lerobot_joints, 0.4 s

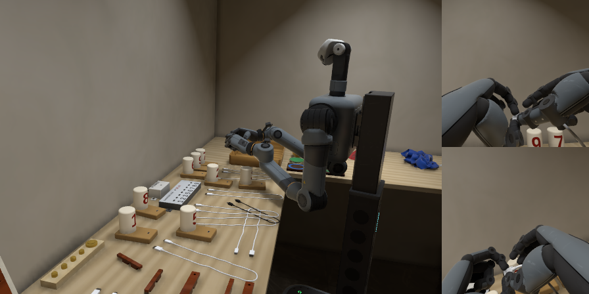R joints -6 9 -24 129 19 -39 50, 531 -20 199, 32 85 -41, 93 -21 30, 23, tips 17 29 123, 25 68 124, 6 69 124, -13 40 66. L joints -8 5 -38 110 -79 -34 108, 541 5 184, 80 -37 -46, -59 -42 -69, 1, tips 17 -33 107, 25 -56 109, 6 -45 64, -14 -43 56. Torso joints 695. Base. Camera -222 1423 607, 48 -84 -26, -86 -50 3
{"right_j1.pos": -6.3, "right_j2.pos": 9.0, "right_j3.pos": -24.2, "right_j4.pos": 129.4, "right_j5.pos": 18.6, "right_j6.pos": -39.1, "right_j7.pos": 50.0, "right_grip.pos": 24, "right_thumb_x.pos": 17.2, "right_thumb_y.pos": 28.9, "right_thumb_z.pos": 122.6, "right_index_x.pos": 25.4, "right_index_y.pos": 67.7, "right_index_z.pos": 124.0, "right_middle_x.pos": 5.6, "right_middle_y.pos": 68.6, "right_middle_z.pos": 123.7, "right_ring_x.pos": -13.1, "right_ring_y.pos": 40.3, "right_ring_z.pos": 65.8, "left_j1.pos": -7.7, "left_j2.pos": 5.3, "left_j3.pos": -38.2, "left_j4.pos": 110.1, "left_j5.pos": -78.8, "left_j6.pos": -34.2, "left_j7.pos": 108.2, "left_grip.pos": 1, "left_thumb_x.pos": 16.9, "left_thumb_y.pos": -33.2, "left_thumb_z.pos": 107.2, "left_index_x.pos": 24.7, "left_index_y.pos": -55.6, "left_index_z.pos": 108.9, "left_middle_x.pos": 5.6, "left_middle_y.pos": -45.0, "left_middle_z.pos": 63.6, "left_ring_x.pos": -13.6, "left_ring_y.pos": -42.9, "left_ring_z.pos": 56.2, "t1.pos": 694.9, "forward.pos": 0.0, "left.pos": 0.0, "turn_left.pos": 0.0}

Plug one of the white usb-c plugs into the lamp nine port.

{"right_j1.pos": -2.8, "right_j2.pos": 6.1, "right_j3.pos": -27.3, "right_j4.pos": 129.7, "right_j5.pos": 5.7, "right_j6.pos": -53.4, "right_j7.pos": 69.8, "right_grip.pos": 27, "right_thumb_x.pos": 16.5, "right_thumb_y.pos": 25.4, "right_thumb_z.pos": 123.7, "right_index_x.pos": 25.3, "right_index_y.pos": 68.1, "right_index_z.pos": 124.7, "right_middle_x.pos": 5.6, "right_middle_y.pos": 67.9, "right_middle_z.pos": 124.6, "right_ring_x.pos": -13.1, "right_ring_y.pos": 40.2, "right_ring_z.pos": 67.2, "left_j1.pos": -7.7, "left_j2.pos": 5.2, "left_j3.pos": -38.3, "left_j4.pos": 110.2, "left_j5.pos": -78.5, "left_j6.pos": -34.3, "left_j7.pos": 107.9, "left_grip.pos": 1, "left_thumb_x.pos": 18.7, "left_thumb_y.pos": -43.1, "left_thumb_z.pos": 102.8, "left_index_x.pos": 23.7, "left_index_y.pos": -45.8, "left_index_z.pos": 102.7, "left_middle_x.pos": 5.6, "left_middle_y.pos": -45.0, "left_middle_z.pos": 63.5, "left_ring_x.pos": -13.4, "left_ring_y.pos": -42.5, "left_ring_z.pos": 56.5, "t1.pos": 693.8, "forward.pos": 0.0, "left.pos": 0.0, "turn_left.pos": 0.0}
